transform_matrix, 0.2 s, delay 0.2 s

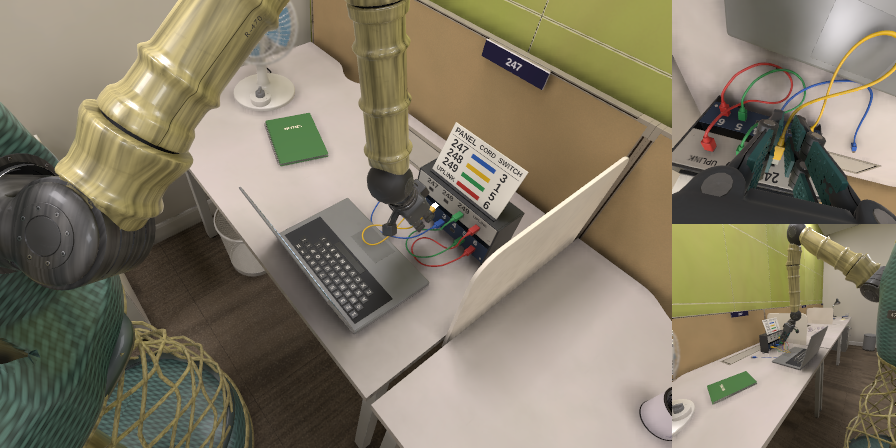R 504 -639 113, 41 -33 -85, 62 78 0, 13. Base. Camera -178 -601 895, 61 15 -78, 25 -97 1
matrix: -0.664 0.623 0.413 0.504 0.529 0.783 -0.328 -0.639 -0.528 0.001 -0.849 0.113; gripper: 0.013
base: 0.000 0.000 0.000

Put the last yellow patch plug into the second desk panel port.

matrix: -0.699 0.630 0.340 0.509 0.568 0.777 -0.271 -0.643 -0.435 0.004 -0.901 0.115; gripper: 0.006
